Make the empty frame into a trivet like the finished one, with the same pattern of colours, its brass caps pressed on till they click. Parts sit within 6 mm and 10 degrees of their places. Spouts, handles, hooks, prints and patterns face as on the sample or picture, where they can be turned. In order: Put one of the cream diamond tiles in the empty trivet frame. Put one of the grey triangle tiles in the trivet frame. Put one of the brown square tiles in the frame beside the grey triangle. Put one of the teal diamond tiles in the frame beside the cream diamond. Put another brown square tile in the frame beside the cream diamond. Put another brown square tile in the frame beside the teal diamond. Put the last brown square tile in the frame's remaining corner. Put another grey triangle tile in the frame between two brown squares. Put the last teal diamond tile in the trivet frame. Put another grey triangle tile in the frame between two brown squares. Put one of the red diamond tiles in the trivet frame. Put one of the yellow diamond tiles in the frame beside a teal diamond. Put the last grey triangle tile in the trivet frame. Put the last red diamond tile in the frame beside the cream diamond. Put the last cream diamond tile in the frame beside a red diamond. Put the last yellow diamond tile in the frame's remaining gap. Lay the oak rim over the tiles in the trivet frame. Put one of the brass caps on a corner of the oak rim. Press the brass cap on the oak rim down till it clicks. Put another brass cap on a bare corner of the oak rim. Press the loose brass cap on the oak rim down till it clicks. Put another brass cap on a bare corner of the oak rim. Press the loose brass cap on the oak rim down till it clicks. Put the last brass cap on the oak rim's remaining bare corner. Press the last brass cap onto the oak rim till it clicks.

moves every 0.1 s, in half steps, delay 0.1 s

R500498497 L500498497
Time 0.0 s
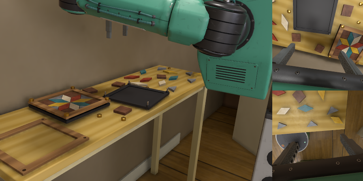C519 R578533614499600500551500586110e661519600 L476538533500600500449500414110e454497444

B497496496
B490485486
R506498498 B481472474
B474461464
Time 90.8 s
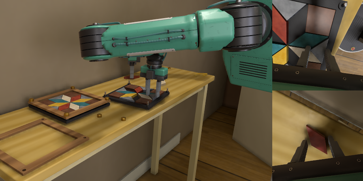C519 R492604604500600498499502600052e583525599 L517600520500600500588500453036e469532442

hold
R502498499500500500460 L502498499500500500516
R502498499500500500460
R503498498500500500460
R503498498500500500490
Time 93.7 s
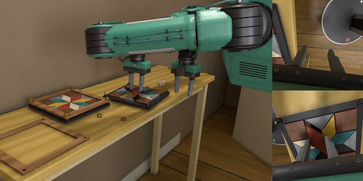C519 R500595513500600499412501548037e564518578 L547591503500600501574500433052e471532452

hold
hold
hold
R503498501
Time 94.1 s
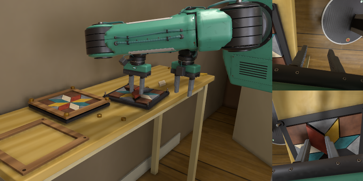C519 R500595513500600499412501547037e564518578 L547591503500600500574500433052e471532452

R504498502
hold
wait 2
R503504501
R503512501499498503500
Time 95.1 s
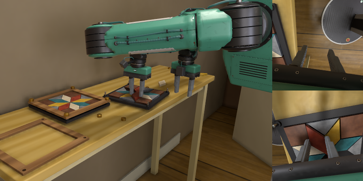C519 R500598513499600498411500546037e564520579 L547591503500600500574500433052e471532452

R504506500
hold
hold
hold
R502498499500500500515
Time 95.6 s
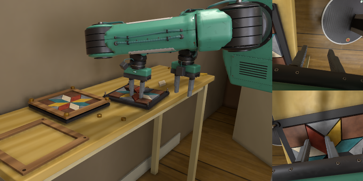C519 R500600513499600498411500546037e564521579 L547591503500600500574500433052e471532452

hold
hold
hold
R503488501
R503472501
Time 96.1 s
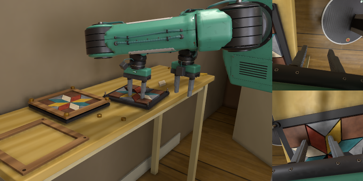C519 R500600513499600498411500546052e564521578 L547591503500600500574500433052e471532452

R509462506500502500500
R519462519
R533472538500502500500e526476538
R547486556500504500500 Le501494502
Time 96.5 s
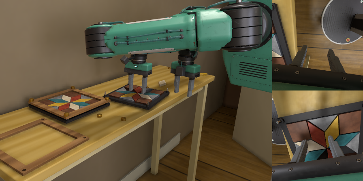C519 R501594515499600498412500547052e566517581 L547591503500600501574500433052e471532452

R560496569500506500500
R569498580500506500500
R575500585500506500500
R573498586500506500500
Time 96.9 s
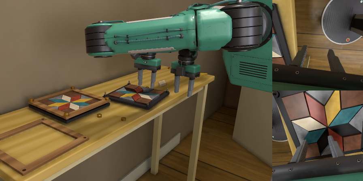C519 R513592529499600499414500550052e577514594 L547591503500600500574500433052e471531453

R573498586501506497500e584492563
R572498585501506497500e588490558
R572498585500506500500e592490553
R574500584500506500500
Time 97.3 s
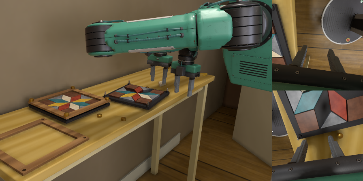C519 R527592547499600499416500554052e596512608 L547591503500600501574500433052e471531453

R573498586502506499500 L501496509
R574498584501506497500 L498500523
R572498585499506498500e602492531 L494502544
R572498585500508500500 L491502565
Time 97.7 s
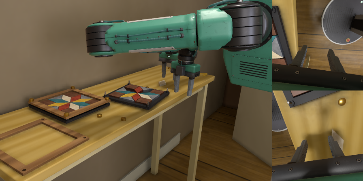C519 R542592566499600499418500558052e617511618 L547591506500600500574500433052e471531454

R572498585 L489504580
R574500584502506499500 L485504592
R574498584500506500500 L484502599
R571498583500508500500 L484500602
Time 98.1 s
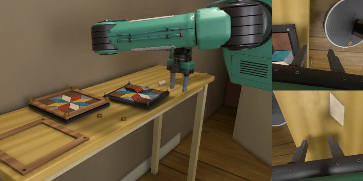C519 R557592585499600499421500561052e640511622 L544592522500600500574500433052e474530463

R571498583e591498495 L484498602
R571498583502506499500e586498491 L483498600
R571498583502508499500e584500487 L483498600
R573498582e578502485 L483498600
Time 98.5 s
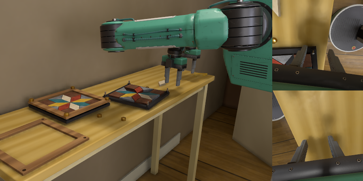C519 R572592603499600500424499565052e661511621 L541592544500600500574500433052e480530475

R571498583500506500500 L483498600
R571498583500506500500 L483498600
R567498576500506500500 L484498595
R559498567502506499500 L485498582
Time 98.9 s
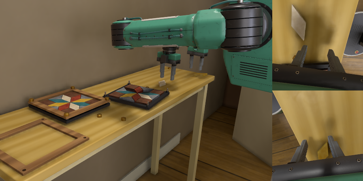C519 R587592622499600500427499568052e678512617 L537592567500600500574500433052e489530488

R547504553 L486504565
R533514538502504499500 L491516546
R521516522 L495518527
R508508509 L497510511
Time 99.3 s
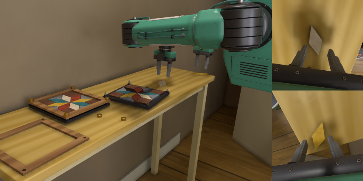C519 R597594634499600500430499571052e686514614 L534594582500600500574500433052e497530497

R502500499
hold
hold
hold
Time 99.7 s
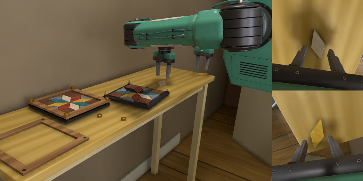C519 R598595636499600500430499571052e686514614 L534595583500600500574500433052e498531498

hold
R497498495e492494503 L500498496
Re490492504
hold
R501496497
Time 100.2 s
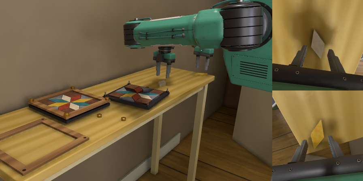C519 R598595635499600500430499571052e686513614 L534595583500600500574500433052e498531498

hold
R501500497 L501500497
R501514497 L501514497
R501528497499500498500 L500528496498500501500
R501532497 L500532496
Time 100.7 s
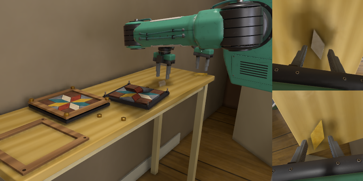C519 R598597635499600500430499571052e686513614 L534597583500600500574500433052e498531498

R501526497 L501528497
R501518497 L501520497
R501510497 L501512497
R501504497
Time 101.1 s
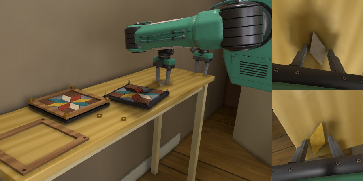C519 R598603635500600499430500571052e684515615 L534603583500600499574500433052e499534498

hold
hold
hold
L501498497500502500460
L501498497500502500460
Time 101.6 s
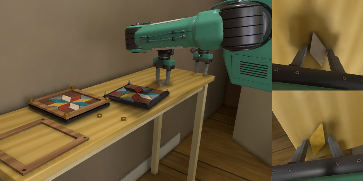C519 R598604635500600499430500571052e683515615 L534603583499600499574500433052e499535498

L501498497500500500460
L501498497500498500490
L501490497500500500490
L500474496502500499490
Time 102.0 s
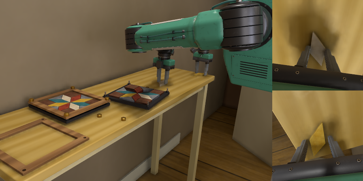C519 R598604635500600499430500571052e683515615 L534603583500600499574500433037e499535498

L495458492502496499500
L488450484500490500500
L479450473500484500500
L464454461500476500500
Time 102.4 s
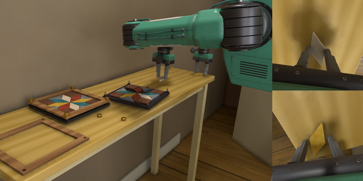C519 R598604635500600499430500571052e683515615 L532595581500600500577500436037e497531497

L456466452500470500500
L449482445500466500500
L447494441500462500500
L446500440499462498500
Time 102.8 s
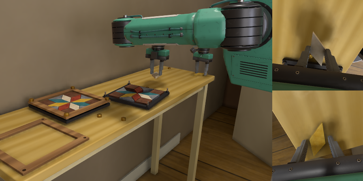C519 R598604635500600499430500571052e683515615 L523589571500600500589500455037e488528487

L446500440497462499500
L446498440498462501500
L447498441500462500500
L447498441500462500500
